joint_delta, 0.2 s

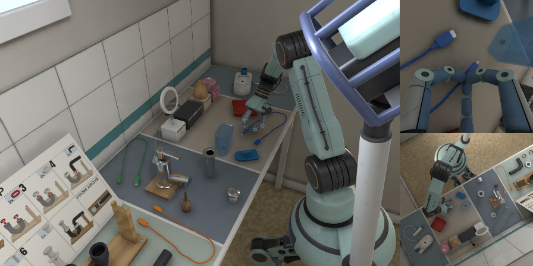R joints 70 29 104 39 71 -91, 228 -348 31, 31 45 -84, 95 -12 28, 1, tips 0 -10 132, 5 3 130, -8 5 133. Torso joints 147. Base. Camera 198 724 855, 17 -77 -62, -98 -19 -3

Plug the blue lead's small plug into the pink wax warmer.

R502492502504499510499t500509494i491495493m513492489 B500500500
